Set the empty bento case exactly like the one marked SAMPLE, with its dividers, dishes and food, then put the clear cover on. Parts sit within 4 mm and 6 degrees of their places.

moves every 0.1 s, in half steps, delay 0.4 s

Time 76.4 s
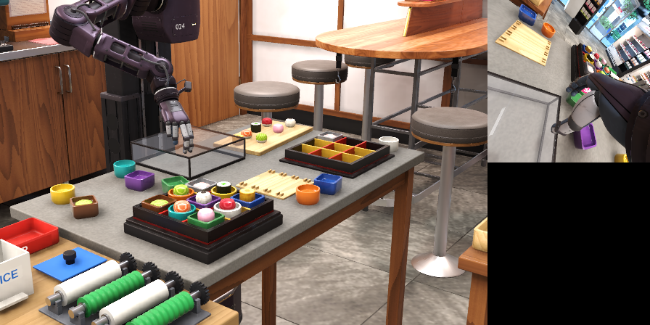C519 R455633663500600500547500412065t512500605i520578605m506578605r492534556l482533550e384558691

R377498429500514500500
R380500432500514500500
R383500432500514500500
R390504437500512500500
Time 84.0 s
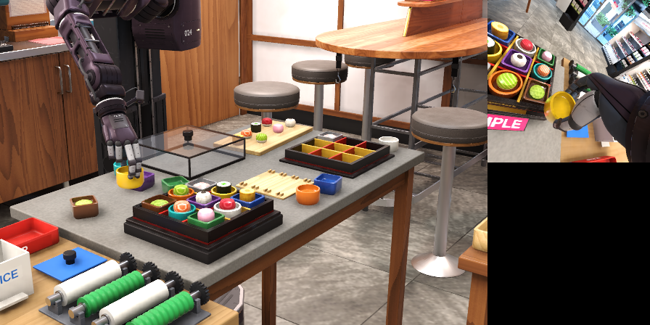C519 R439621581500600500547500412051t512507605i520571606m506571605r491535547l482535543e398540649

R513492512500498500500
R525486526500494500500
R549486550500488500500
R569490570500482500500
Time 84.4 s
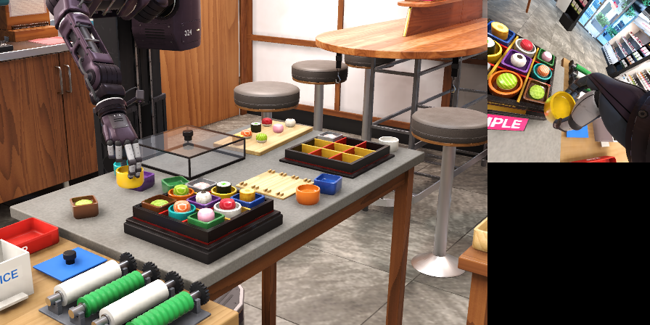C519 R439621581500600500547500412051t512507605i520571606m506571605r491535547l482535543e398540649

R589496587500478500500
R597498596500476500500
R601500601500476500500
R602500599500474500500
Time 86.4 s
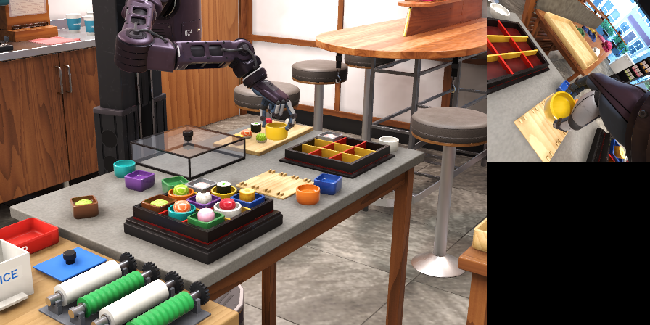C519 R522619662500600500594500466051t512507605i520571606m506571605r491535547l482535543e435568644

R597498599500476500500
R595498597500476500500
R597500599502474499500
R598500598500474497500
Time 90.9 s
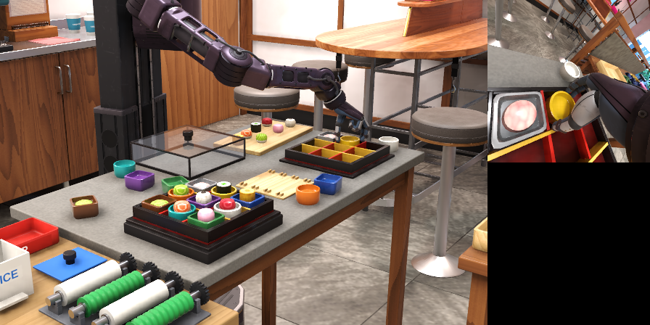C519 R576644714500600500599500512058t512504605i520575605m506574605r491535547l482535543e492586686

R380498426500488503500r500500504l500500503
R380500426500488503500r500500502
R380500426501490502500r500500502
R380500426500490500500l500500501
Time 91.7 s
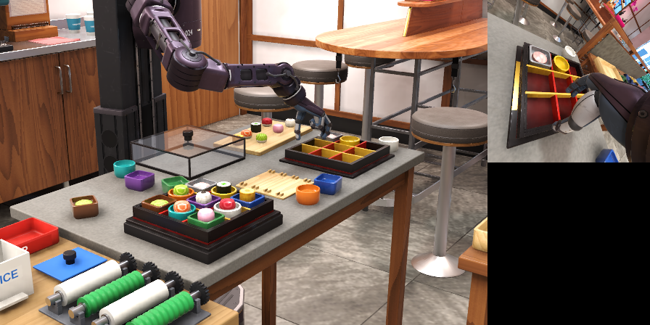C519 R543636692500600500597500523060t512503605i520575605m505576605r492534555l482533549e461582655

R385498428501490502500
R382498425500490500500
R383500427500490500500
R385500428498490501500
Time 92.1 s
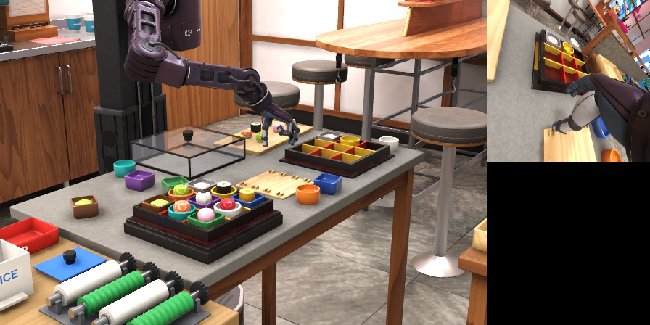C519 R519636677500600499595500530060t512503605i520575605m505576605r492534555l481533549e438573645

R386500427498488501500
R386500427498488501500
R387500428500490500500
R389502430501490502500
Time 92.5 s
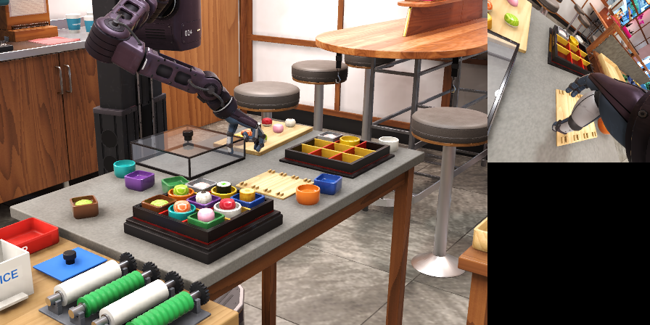C519 R496636662501600500593499536060t512503605i520575605m505576605r492534556l482532550e418561643

R404506438500490500500
R424514449500492500500
R452520470500494500500
R477524486
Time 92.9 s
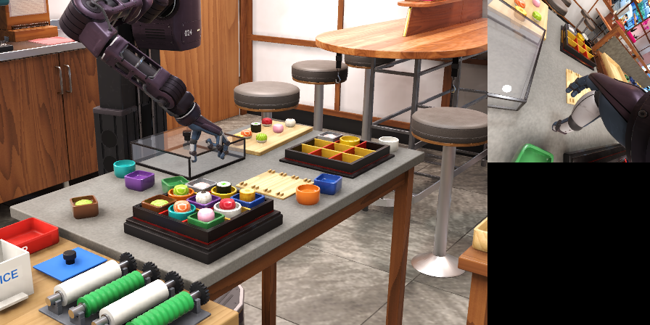C519 R473636647500600499590500543060t512503605i520575605m505576605r492534556l482532550e405549646

R495518497
R500508500
hold
hold
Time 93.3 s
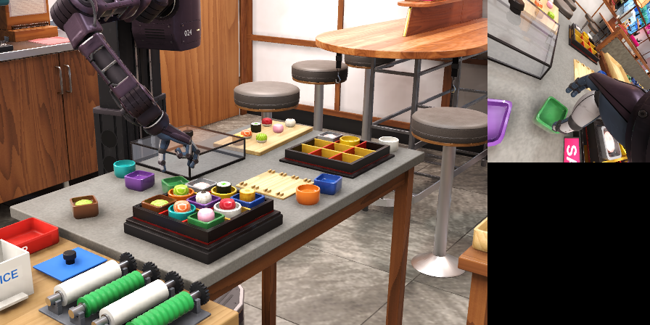C519 R457639637500600500588500547060t512503605i520575605m505576605r492534556l482532550e401546647

hold
hold
R504498502
R505498503
hold
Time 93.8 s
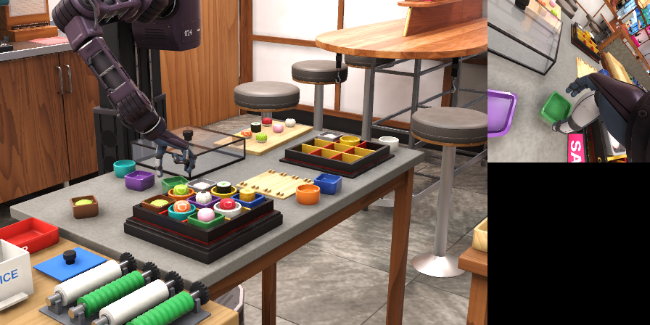C519 R456641636500600500588500548060t512503605i520575605m505576605r492534556l482532550e402547647

hold
hold
R501512502t500497500i500503500m500502500
R501524502
R501530502
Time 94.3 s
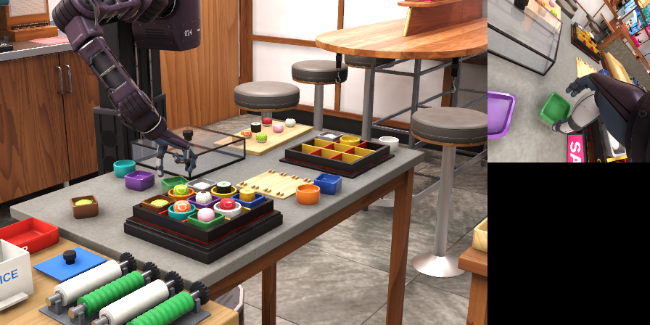C519 R457641636500600500588500548060t512503605i520575605m505576605r492534556l482532550e402547647

R503528500
R503518503
hold
hold
hold
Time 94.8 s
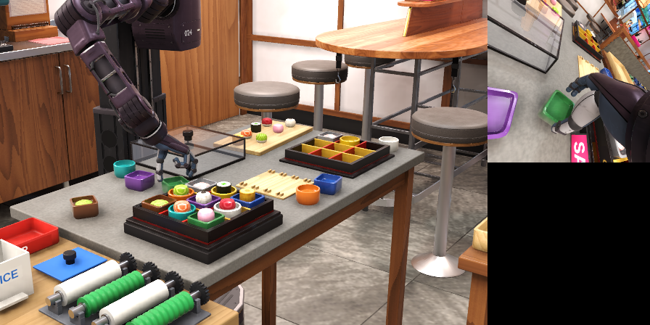C519 R457645636500600500588500548064t512501605i520578605m505577605r492534556l482532550e403550646

hold
Rt500504500i500495500m500495500
hold
Ri500495500m500495500
Rt500504500i500495500m500495500
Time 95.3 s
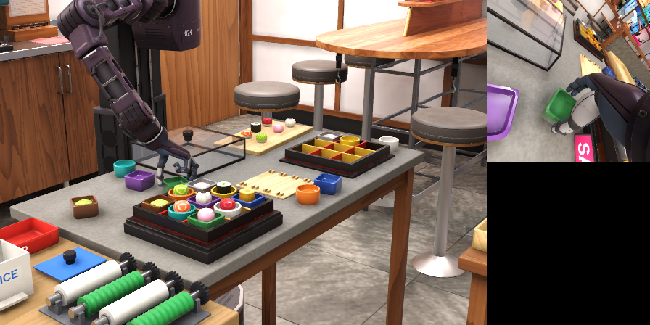C519 R457647636500600500588500548065t512501605i520578605m505578605r492534556l482532550e405551646

Ri500495500m500498500
Rt500501500i500499500
Rt501506500i500498500m500498500r500500499l500500499
Rt501511500i499496500m500495499r500500497l500500498
R501490502t501513500i499495500l501500498
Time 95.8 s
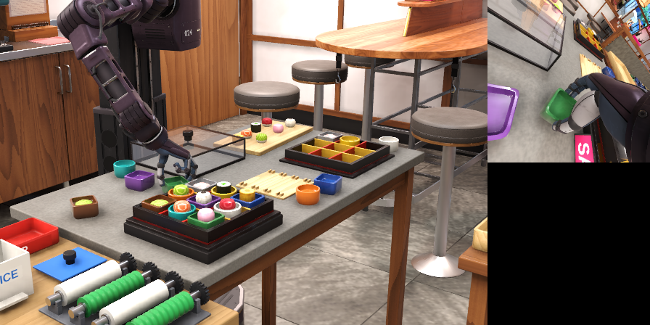C519 R457647636500600500588500548055t512504605i520572605m505572605r492534556l482532550e405551646

R501476502t500513500i499493500m500493499l501500498
R507452505r500500498l501500498
R517428507500504500500r500500498
R544424517500512500500r500500498l500500498
R583446531500526500500
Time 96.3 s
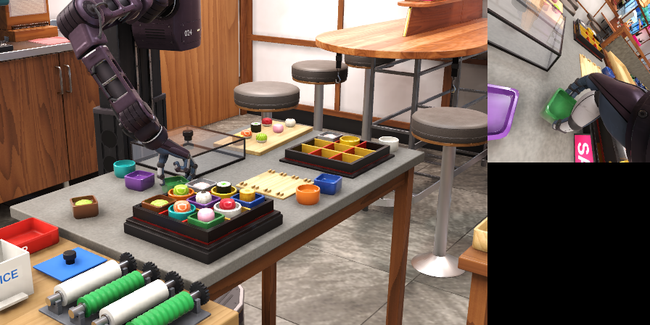C519 R457646636500600500588500548054t513505605i520572605m505572605r492534553l483533548e404551646

R609472543500532500500r500500498l500500498
R615490543500534500500
R612496543500534500500
R609498543502534499500r500501498l500501499
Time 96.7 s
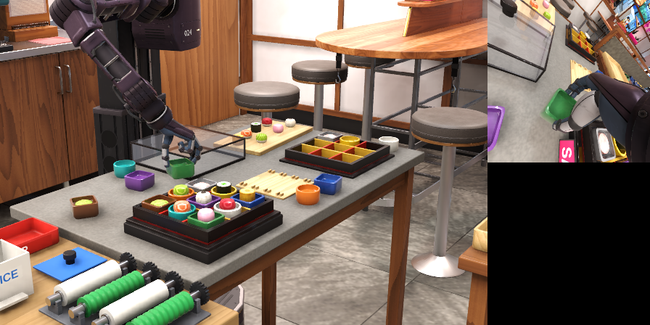C519 R462634638500600499590501543054t512505605i520571606m505571605r492534551l483533546e400544648

R610498545500534497500e559556486
R616498545499536498500e575560488
R624496546499538498500e587568493
R626498547499540498500
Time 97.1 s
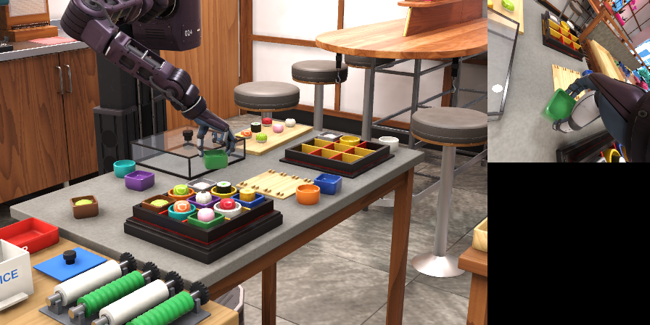C519 R484632646499600500598501522054t512505605i520571606m505571605r492533549l482533544e406550645

R626500547499540498500
R627498549500540500500
R626498547500540500500
R624500548500540500500
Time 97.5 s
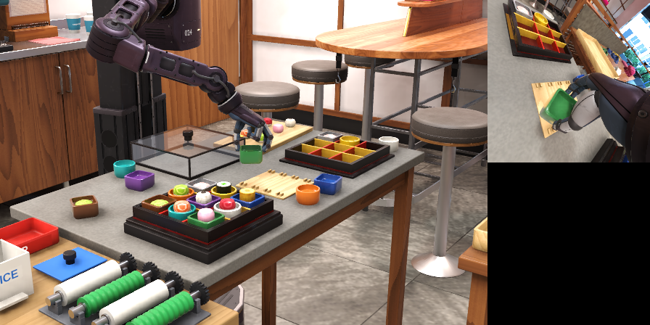C519 R507632655500600500600500498054t512505605i520571606m505571605r492534548l482534544e420562643

R626500550499540498500
R624502548498540501500e634532569
R621500548498538501500e631518577
R606502543498534501500e615506578
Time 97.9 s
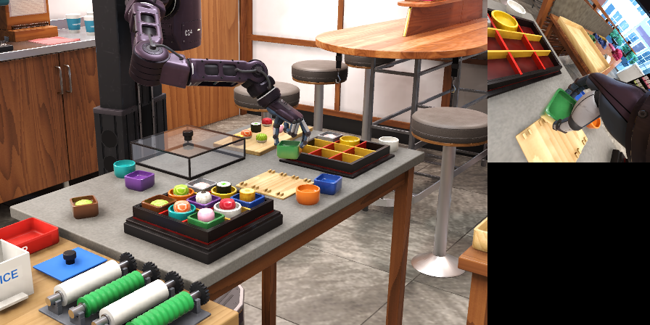C519 R532632664500600500596500472054t512505605i520571606m505571605r492534548l482534544e443577647

R587506536499528498500
R561508524499520498500
R537512515500512500500
R518510508500506500500
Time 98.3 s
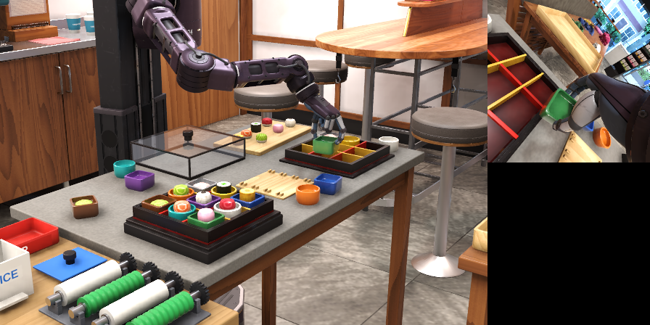C519 R557632674500600500586500448054t512505605i520571606m505571605r492534548l482534544e469584661

hold
hold
hold
hold
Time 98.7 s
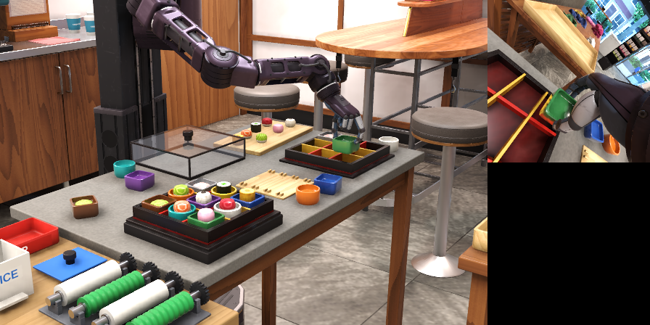C519 R568633678500600500579500438054t512505605i520571606m505571605r492534548l482534544e483584673

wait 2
R496498501
hold
R497498503
hold
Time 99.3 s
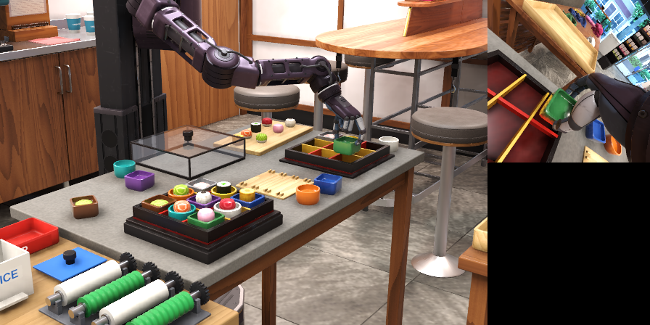C519 R568634678500600500578500438054t512505605i520571606m505571605r492534548l482534544e484584674

hold
R498508501
R500518500
R500530500
R501532502t500513499i501494499r500501499l500501499
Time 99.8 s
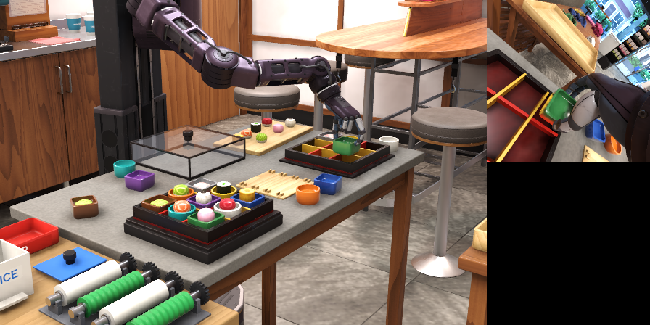C519 R568634678500600500578500438054t512505605i520571606m505571605r492534548l482534544e484585673

R500532503
R497528503
R497520503
R498510501
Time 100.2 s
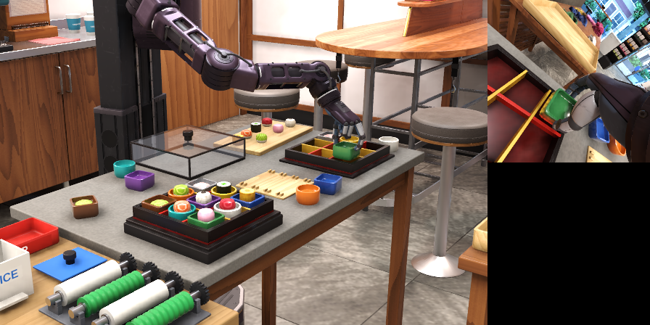C519 R568638678500600500578500438054t512505605i520571605m505571605r492534548l482534544e484586675

R500504503
R500500503
hold
hold
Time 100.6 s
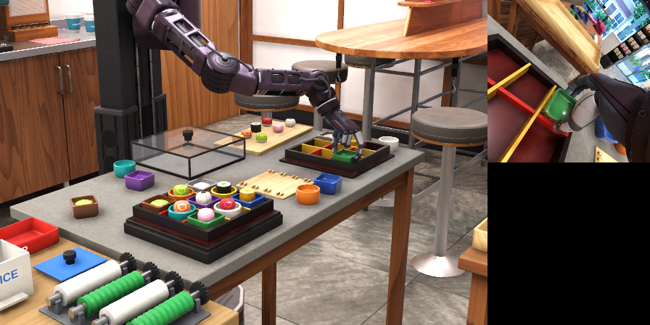C519 R568644678500600500578500438054t512505605i521571605m505571605r492535547l482535543e484588677

Rt500506500i499497500m500497500
Rt500501500i499500500m500499500
Rt500498500i500502500m500502500
Rt500496500i501504500m500504500
Rt500495500i501507500m500507500r500500501l500500501
Rt500497500i500505500m500505500r500499505l500499504
Rt501500500r500499504
Ri499500500l500499502
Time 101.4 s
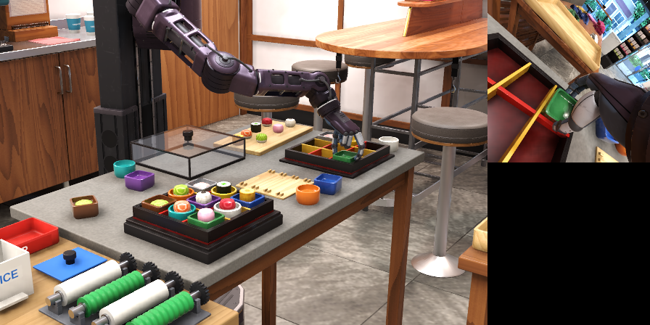C519 R568644678500600500578500438056t512503604i520572605m505572605r492535547l482535543e484588677

R498494501r500500502l501499503
R498488504
R498476504
R500464503r500500502l500500501
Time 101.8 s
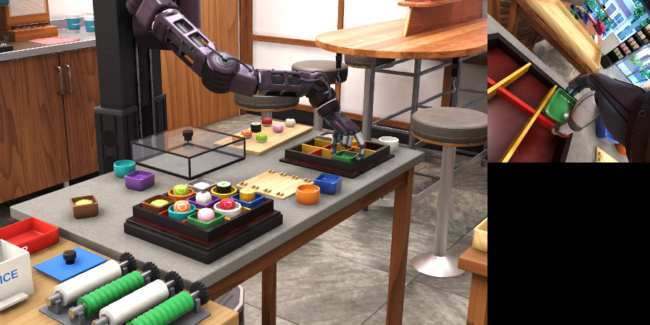C519 R568644678500600500578500438066t512499604i521578605m505578605r492534551l482534546e484588677

R500460503l500500501
R500468503l500500501
R498482504r500500501
hold
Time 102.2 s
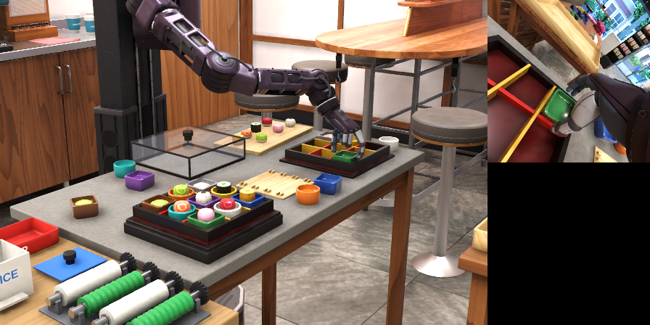C519 R568642678500600500578500438065t513500604i520578605m505578605r492534553l482533549e484588676

R498496501
hold
hold
B500500499
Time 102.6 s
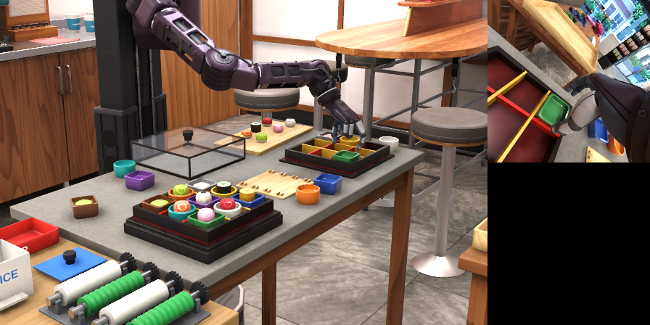C519 R568636678500600500578500438065t513500604i520578605m505578605r492534555l482533550e484586674

B499497490
B498492473
B497486455
R496498498500500500500 B496483443
